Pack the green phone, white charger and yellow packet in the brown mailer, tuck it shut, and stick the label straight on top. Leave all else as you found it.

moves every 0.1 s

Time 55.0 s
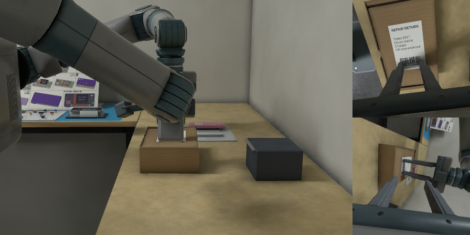C512 R498546475503533594501406533070e432482374 L497566506501600500600499496040e477489589

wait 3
R500499502
hold
R500499502
R500499502
hold
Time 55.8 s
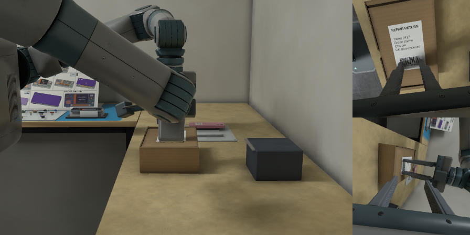C512 R499546475503533594501406533070e432482374 L497566506501600500600499496040e477489589

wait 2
R500498498501500500500 L498498502
R500496494502500500500 L499490503
R501491486503500500500 L499478510
R501487481504500499530 L499466520500500500506
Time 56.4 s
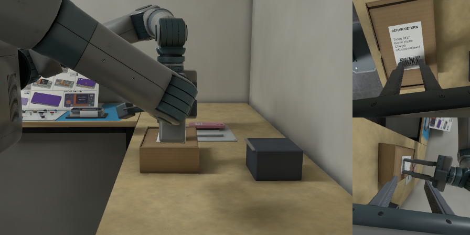C512 R499545474503531595502405531070e431483373 L497565507500600500600500496040e477488589

R501487482504500499500 L499457535e486480530
R500490486 L500452548500500500520e481478540
R500494493 L500452555
L501455555500500501535
